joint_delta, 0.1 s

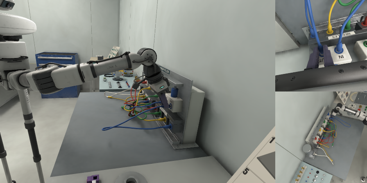R joints 35 99 -78 56 90 -79 2, 979 -38 977, 42 15 -89, -35 94 0, 13. Torso joints 538. Base. Camera 926 -680 1240, -10 94 -32, 99 13 5

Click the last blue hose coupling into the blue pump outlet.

R490497501485493516497487 B500500500
